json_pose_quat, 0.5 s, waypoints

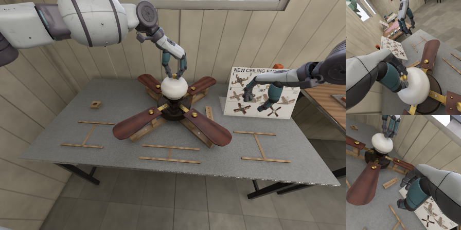R 647 -260 275, 1 0 -100, 85 52 1, 43, tips 21 26 153, 34 90 154, 9 90 155. L 774 99 295, 1 -1 -100, -10 99 -1, 15, tips 22 -39 153, 34 -75 155, 8 -74 154. Base. Camera 217 13 622, 66 11 -75, 16 -99 0
{"right": {"position": [0.647, -0.260, 0.275], "rotation": [0.006, 0.487, 0.873, 0.003], "gripper": 0.043, "thumb": [0.021, 0.026, 0.153], "index": [0.034, 0.090, 0.154], "middle": [0.009, 0.090, 0.155]}, "left": {"position": [0.774, 0.099, 0.295], "rotation": [0.006, -0.051, 0.999, -0.005], "gripper": 0.015, "thumb": [0.022, -0.039, 0.153], "index": [0.034, -0.075, 0.155], "middle": [0.008, -0.074, 0.154]}, "base": [0.000, 0.000, 0.000]}

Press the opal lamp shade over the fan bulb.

{"right": {"position": [0.646, -0.261, 0.275], "thumb": [0.022, 0.025, 0.153]}, "left": {"position": [0.774, 0.098, 0.299], "rotation": [0.002, -0.047, 0.999, -0.002], "gripper": 0.025, "thumb": [0.022, -0.033, 0.153], "index": [0.033, -0.081, 0.154], "middle": [0.008, -0.080, 0.154]}, "base": [0.001, 0.000, 0.000]}
